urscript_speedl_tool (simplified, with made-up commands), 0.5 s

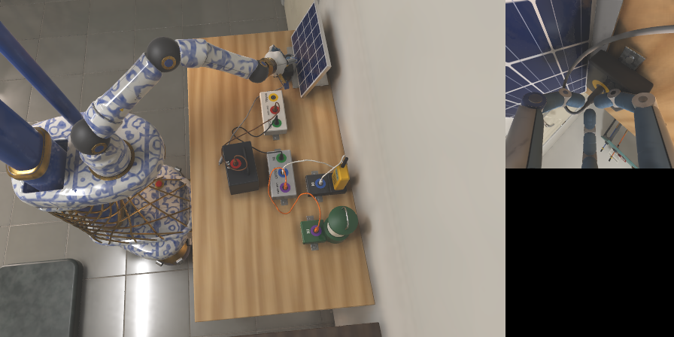R 98 1175 935, 41 61 68, -91 35 24, 16, tips 0 -16 133, 13 8 132, -14 8 133. Base. Camera 2034, -2 93 38, 100 2 0

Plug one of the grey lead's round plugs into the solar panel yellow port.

speedl(in_tool([-0.003, -0.002, -0.020, 0.00, 0.00, 0.00]), a=5)
rq_move(225)
set_thumb([0.000, 0.003, -0.001])
set_index([0.000, 0.000, 0.000])
set_middle([0.002, -0.001, 0.001])
set_base([0.000, 0.000, 0.000])
